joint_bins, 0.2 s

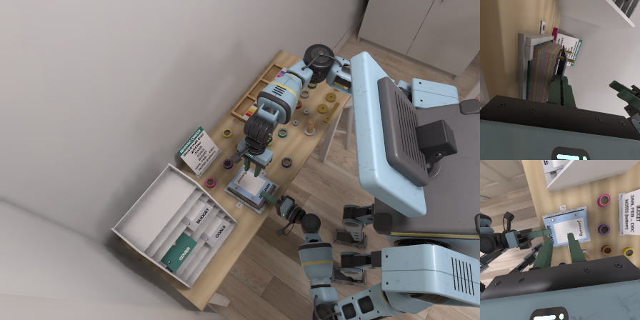R joints 125 24 -95 91 -82 74 2, 545 -41 214, 11 23 -97, 91 -42 0, 30. L joints 57 27 -77 109 132 49 -3, 502 -13 63, 89 -45 -8, 8 -1 100, 2. Torso joints 413. Base. Camera 417 404 1224, 16 -42 -89, -98 -18 -9

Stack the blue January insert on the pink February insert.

128 128 128 128 128 128 128 69 128 128 128 128 128 128 128 18 128 128 128 128
